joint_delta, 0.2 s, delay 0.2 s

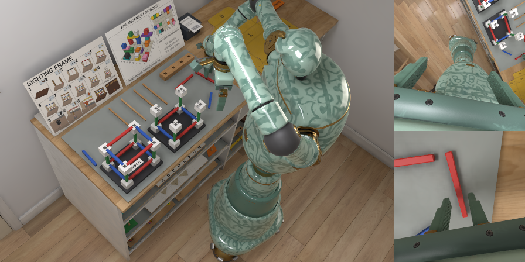R joints 31 87 -77 103 86 -52 73, 251 -501 60, 0 0 -100, -59 -81 0, 31. L joints 150 25 -101 84 -93 141 -172, 326 123 674, 0 0 -100, 0 -100 0, 110. Torso joints 495. Base. Camera 508 889 1612, -10 -55 -83, -100 5 9

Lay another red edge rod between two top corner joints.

R493484497484488510499500 L500500500499500500500500
